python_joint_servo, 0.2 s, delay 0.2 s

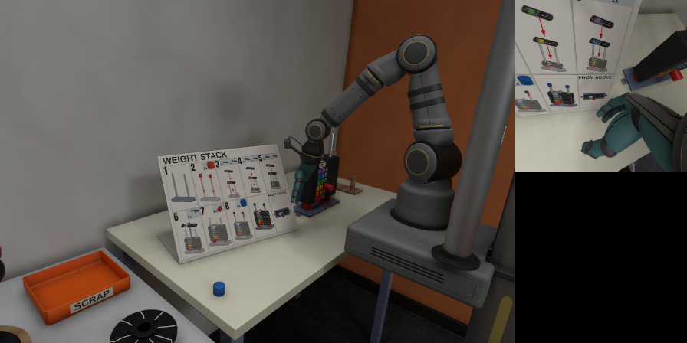R joints 22 12 34 129 -8 32 79, 392 106 142, -17 60 -79, 46 -66 -59, 46, tips 12 10 105, 18 68 106, 3 68 106. Torso joints 590. Base. Camera -158 903 515, 63 -71 -30, -74 -67 5
arm.servo_j([0.386, 0.217, 0.598, 2.254, -0.135, 0.551, 1.384])
arm.gripper.move(0.046)
arm.move_thumb(0.012, 0.010, 0.105)
arm.move_index(0.018, 0.068, 0.106)
arm.move_middle(0.003, 0.068, 0.106)
torso.move(0.590)
base.move(0.000, 0.000, 0.000)

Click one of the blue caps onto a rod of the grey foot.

arm.servo_j([0.036, 0.338, 0.640, 2.112, -0.518, 0.645, 1.719])
arm.move_index(0.018, 0.067, 0.106)
